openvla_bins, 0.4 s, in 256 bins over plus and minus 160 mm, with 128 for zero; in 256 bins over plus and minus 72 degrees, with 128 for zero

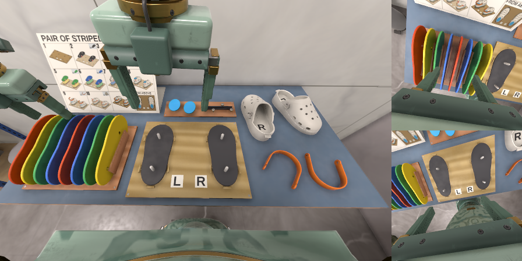R -45 -50 226, -5 57 82, 100 3 4, 110. L -392 -44 350, 0 49 87, 100 0 0, 76. Base. Head 0 55. Camera 456, 0 -57 -82

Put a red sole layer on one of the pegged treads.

105 139 170 128 107 143 255 127 152 162 128 128 129 57 128 128 128 128 128
